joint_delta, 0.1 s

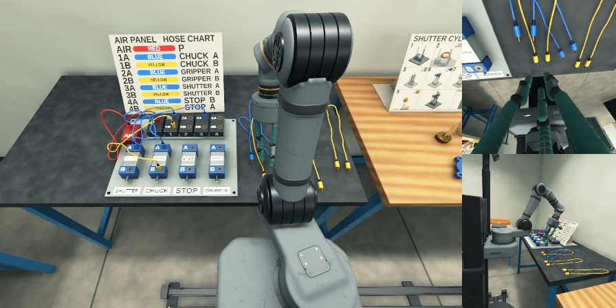R joints -19 15 14 117 -28 86 120, 398 50 118, -38 -7 -92, 61 -77 -19, 32. Torso joints 716. Base. Head 0 55. Camera 12 169 689, 57 0 -82, 0 -100 0

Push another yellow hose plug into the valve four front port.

R491519547530539423550500 B500500500
